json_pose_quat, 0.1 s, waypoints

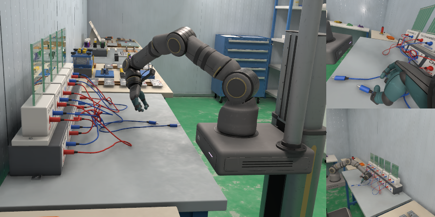R 350 -239 50, -47 25 -84, 49 87 -1, 12, tips 14 22 91, 14 57 92, 5 37 62. Base. Camera 500 1141 439, -15 -95 -26, -99 15 5
{"arm": {"position": [0.350, -0.239, 0.050], "rotation": [0.271, -0.244, -0.929, -0.066], "gripper": 0.012, "thumb": [0.014, 0.022, 0.091], "index": [0.014, 0.057, 0.092], "middle": [0.005, 0.037, 0.062]}, "base": [0.000, 0.000, 0.000]}

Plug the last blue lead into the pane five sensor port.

{"arm": {"position": [0.346, -0.242, 0.037], "rotation": [0.276, -0.205, -0.937, -0.063], "gripper": 0.013}}
